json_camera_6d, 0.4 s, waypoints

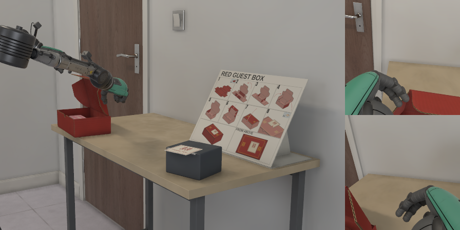R -222 -56 1650, -28 61 74, 82 -26 52, 32, tips 15 23 124, 24 70 125, 6 70 125, -10 40 66, -21 39 60. L -443 -187 1879, 54 80 -27, -62 16 -77, 31, tips 15 -24 125, 24 -70 125, 6 -70 125, -10 -40 66, -21 -39 60. Base. Camera 1146, 1 -98 -18
{"right": {"position": [-0.222, -0.056, 1.650], "rotation": [-0.508, -0.750, 0.424, 0.815, -0.259, 0.518], "gripper": 0.032, "thumb": [0.015, 0.023, 0.124], "index": [0.024, 0.070, 0.125], "middle": [0.006, 0.070, 0.125], "ring": [-0.010, 0.040, 0.066], "little": [-0.021, 0.039, 0.060]}, "left": {"position": [-0.443, -0.187, 1.879], "rotation": [0.570, -0.582, -0.580, -0.617, 0.163, -0.770], "gripper": 0.031, "thumb": [0.015, -0.024, 0.125], "index": [0.024, -0.070, 0.125], "middle": [0.006, -0.070, 0.125], "ring": [-0.010, -0.040, 0.066], "little": [-0.021, -0.039, 0.060]}, "base": [0.000, 0.000, 0.000]}

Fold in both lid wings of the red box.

{"right": {"position": [-0.252, -0.081, 1.639], "rotation": [-0.196, -0.893, 0.406, 0.971, -0.121, 0.204], "gripper": 0.031, "thumb": [0.015, 0.024, 0.124], "index": [0.024, 0.069, 0.125], "middle": [0.006, 0.070, 0.125], "ring": [-0.010, 0.040, 0.067], "little": [-0.021, 0.040, 0.060]}, "left": {"position": [-0.457, -0.155, 1.937], "rotation": [0.448, -0.804, -0.391, -0.478, 0.155, -0.865], "gripper": 0.031, "thumb": [0.015, -0.023, 0.125], "index": [0.024, -0.070, 0.125], "middle": [0.006, -0.070, 0.125], "ring": [-0.010, -0.040, 0.065], "little": [-0.021, -0.039, 0.059]}, "base": [0.000, 0.000, 0.000]}
